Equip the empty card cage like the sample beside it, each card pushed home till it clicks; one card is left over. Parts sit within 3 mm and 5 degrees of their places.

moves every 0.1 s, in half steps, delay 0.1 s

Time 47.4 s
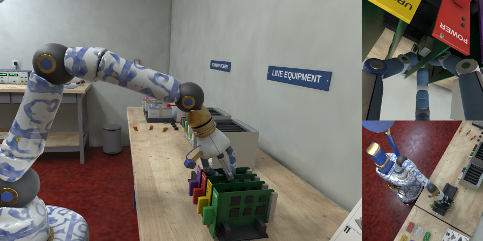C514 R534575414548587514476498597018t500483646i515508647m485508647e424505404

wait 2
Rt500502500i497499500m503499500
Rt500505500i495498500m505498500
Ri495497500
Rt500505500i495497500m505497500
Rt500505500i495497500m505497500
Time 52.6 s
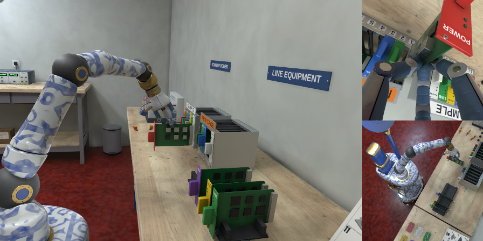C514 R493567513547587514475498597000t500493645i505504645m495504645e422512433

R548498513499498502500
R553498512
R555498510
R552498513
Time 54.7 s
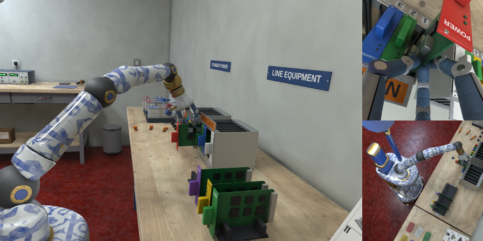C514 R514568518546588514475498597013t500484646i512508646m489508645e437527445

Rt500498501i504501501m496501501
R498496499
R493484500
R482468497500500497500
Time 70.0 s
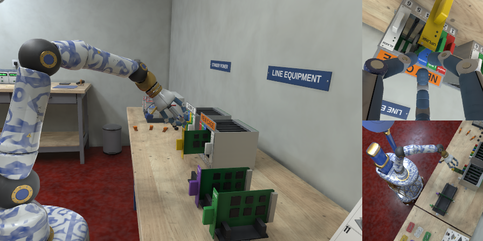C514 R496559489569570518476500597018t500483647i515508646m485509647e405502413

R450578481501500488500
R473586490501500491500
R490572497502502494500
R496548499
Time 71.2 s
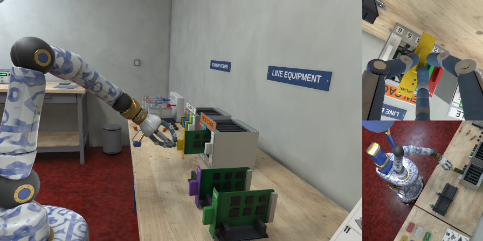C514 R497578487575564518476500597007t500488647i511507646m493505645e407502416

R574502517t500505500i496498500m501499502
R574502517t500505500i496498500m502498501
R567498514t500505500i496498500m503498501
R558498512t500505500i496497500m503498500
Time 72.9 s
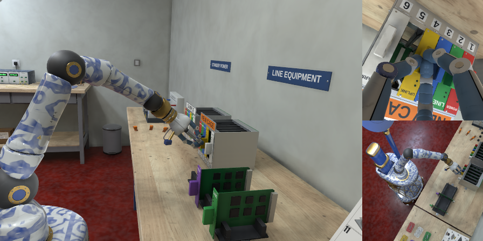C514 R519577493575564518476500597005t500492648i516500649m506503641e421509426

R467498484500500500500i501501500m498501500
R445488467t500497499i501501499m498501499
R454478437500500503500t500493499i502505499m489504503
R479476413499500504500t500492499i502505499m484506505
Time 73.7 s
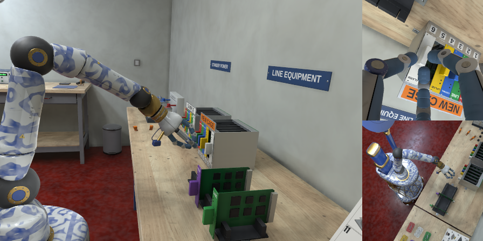C514 R511571466573566518476500597017t500483647i516508647m488508646e404501406

R503476398498500506500i499501500
R503478398495500506500m499500500
R503478398497500508500
R503480398498502506500
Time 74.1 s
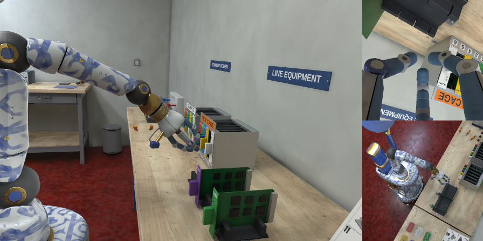C514 R512565441569570517476500597018t500483647i515509647m486508646e396500399

R506484400498500506500
R509488400497500508500
R511490397497500508500
R513494398497500508500
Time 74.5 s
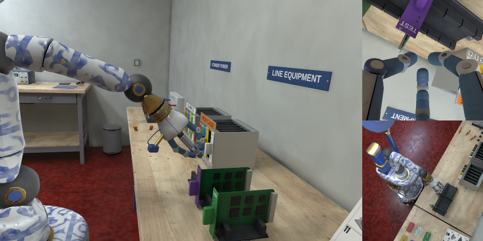C514 R513563422566573517476500597018t500483647i515509647m486508646e394500395

R515498397496500509500
R517500399496502509500
R514500406497502508500
R511498417498500506500
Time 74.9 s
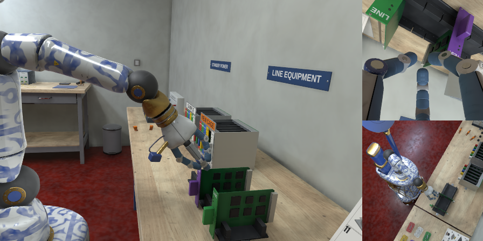C514 R516562400561578515476500597018t500483647i515509647m486508646e399500396

R509500437499500504500
R506500462498500503500
R504500481
R502500494
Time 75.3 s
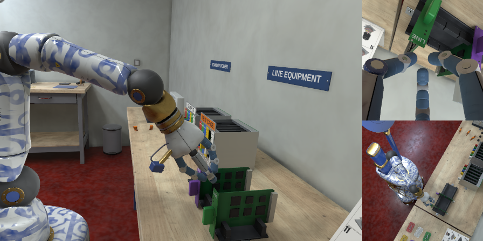C514 R518562388558580515475500597018t500483647i515509647m486508646e403500397

hold
hold
R513502502501502498500
R531504505502502497500
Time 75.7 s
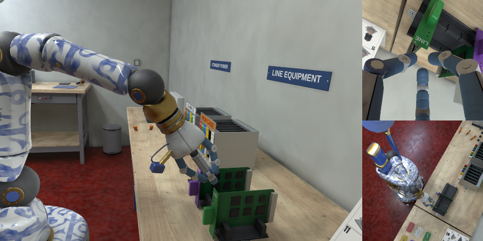C514 R519562388559580515476500597018t500483647i515509647m486508646e404500397

R552508511502500494500
R567512514504500491500
R562520513504500491500
R552526511
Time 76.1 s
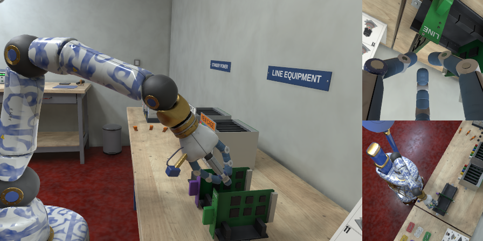C514 R531565390562577517476498597018t500483647i515509647m486508646e416503402

R536532509501500496500e541512518
R525538506
R518536506
R512530501501500498500
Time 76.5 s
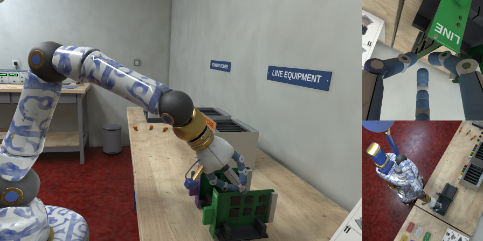C514 R538573392564575517476498597018t500483647i515509647m486508646e423505405

R506518502
hold
hold
hold
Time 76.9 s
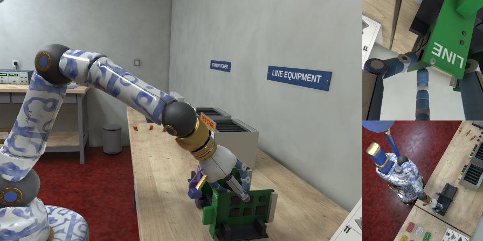C514 R539575393564575518476498597018t500483647i515509647m486508646e425505405

Rt500506499i495497499m504498500
hold
Rt500506500i495497500m504498500
Rt500505500i496498500m504497500
Rt500505500i496498500m504497500
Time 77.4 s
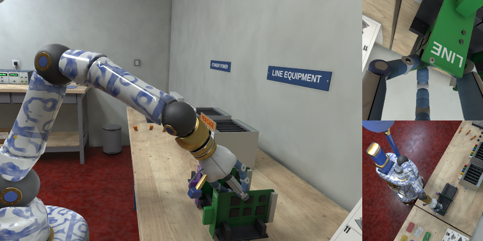C514 R539575393564574518476498597007t500489647i510506647m490506647e424505405

Rt500503500i496497500m504497500
Rt500500499i496497500m500500499
Rt500502499m502499499
Rt500517491i482489487m519489487
Rt500530480i468481469m533480470
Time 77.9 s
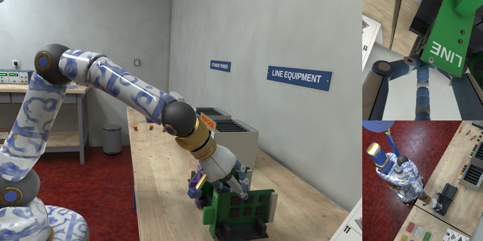C514 R539575393564575518476498597001t500491647i506505647m493505646e424505405

Rt500537469i461476452m539476454
Rt500535470i462477454m538476456
Rt500534471m538477456
Rt500530477i466479463m534479464
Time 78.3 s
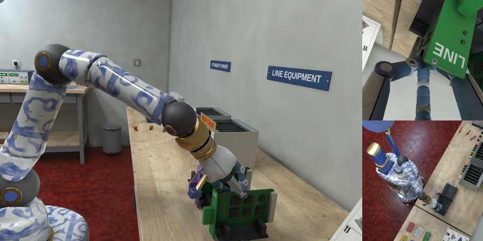C514 R539575393564575518476498597000t500494645i505504646m495505645e425505405

R498490499t500525483i471481472m529481473
R498478499
R494460498i471481471
R482440497t500526482
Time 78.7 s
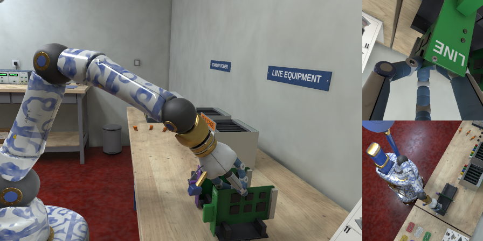C514 R539571392564574518476498597000t500493646i505504646m495504645e423505405

R464426491t500529478i467480465m533480467
R449422488t500532475i465478460m535478462
R441420489t500534471i462477454m538477456
R435422497
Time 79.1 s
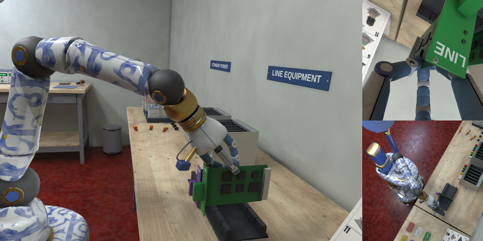C514 R529554390565574517476498597000t500493646i505504646m495504645e410501400

R440434518
R448452551502500501500t500534472
R458472581
R470486595
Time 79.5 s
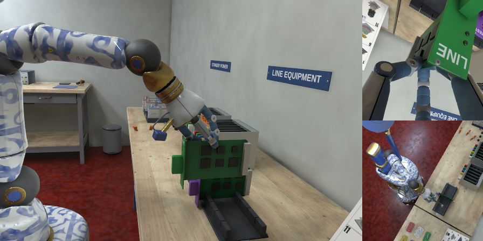C514 R516543402565574517477498597000t500494645i505505646m495505645e395500394

R477498600
R477502602
R476508601
R475514598
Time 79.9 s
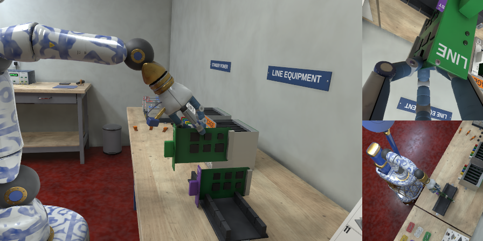C514 R511544422564575517477498597000t500494645i505505646m495505645e392500393

R478522595
R478530595
R478536595
R476538594
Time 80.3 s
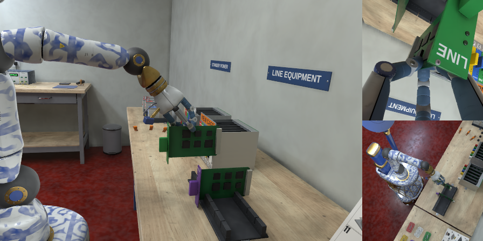C514 R506550442564575517477498597000t500494645i505505646m495505645e393500396

R477538592502498501500
R477540592
R478538591
R477538592
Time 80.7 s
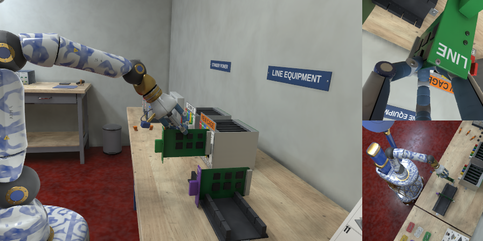C514 R501559463564575517476498597000t500494645i505505646m495505645e398500402

R479536586
R479534579
R484526563
R490518545
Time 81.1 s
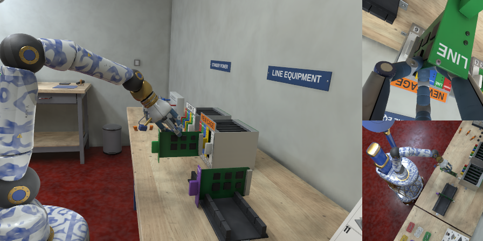C514 R497566480564575517477497597000t500494645i505505646m495505645e404501409

R494510525
hold
hold
hold
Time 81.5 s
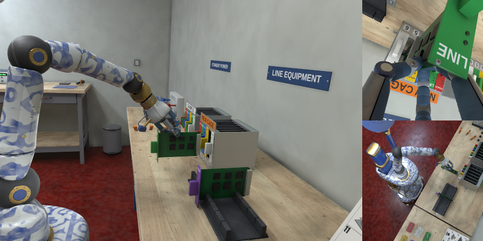C514 R496568483564575518476497597000t500494645i505505646m495505645e406501411

R500500500
R507500500
R520498503497498500500
R535496506496496502500
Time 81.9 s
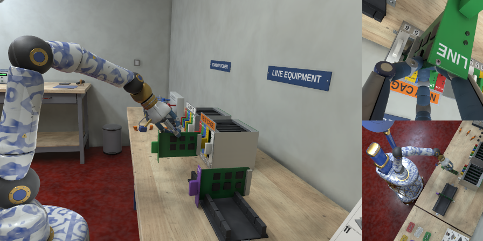C514 R498568483564575517476498597000t500494645i505505646m495505645e407502412

R546498509496496502500
R552498511
R553498512
R553498512
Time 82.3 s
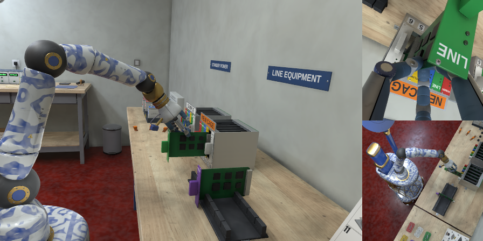C514 R510568486562576517474499597000t500494645i505505646m495505645e415504417

R553500512
R549500511
R540498509
R525498506
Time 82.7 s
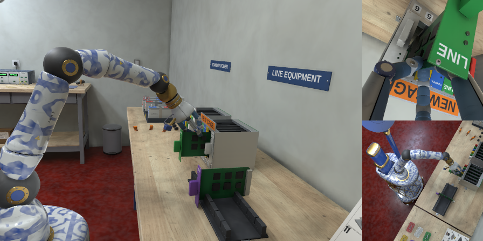C514 R519568488562576517474499597000t500494645i505505646m495505645e423508421

hold
hold
hold
R500498500
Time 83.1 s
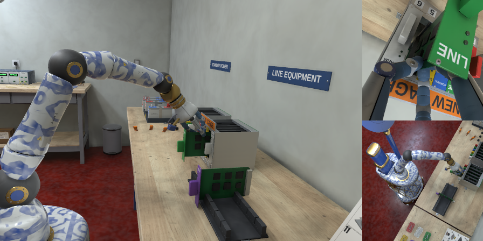C514 R521568489562576517474499597000t500494645i505505646m495505645e424508422

Rt500527480i469480468m531480469
Rt500510495i487492492m512492492
Rt500499500i500501500m500500501
Rt500499500i501501500m499501500
Rt500499499m499501499
